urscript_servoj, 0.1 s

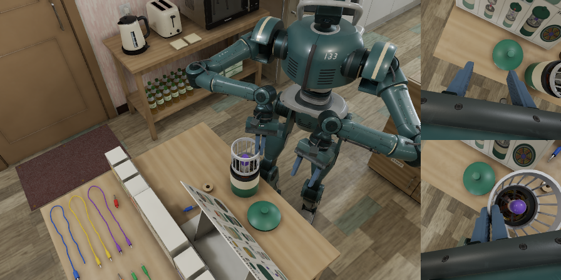R joints 80 31 -81 120 -119 88 68, 436 -43 1035, 40 14 -90, 33 -94 0, 6. L joints 64 41 -61 120 -126 94 55, 477 135 1043, 46 -9 -88, -21 -98 0, 56. Torso joints 458. Base. Camera 1155 267 1944, -55 -40 -73, -53 84 -6
servoj([1.3974, 0.5338, -1.4211, 2.0905, -2.0797, 1.5323, 1.1880]) # right
rq_move(242) # right
servoj([1.1178, 0.7178, -1.0663, 2.0950, -2.1991, 1.6382, 0.9621]) # left
rq_move(125) # left
set_torso([0.458])
set_base([0.000, 0.000, 0.0000])

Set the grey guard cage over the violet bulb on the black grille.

servoj([1.3844, 0.5379, -1.4313, 2.0900, -2.0969, 1.5218, 1.1872]) # right
rq_move(254) # right
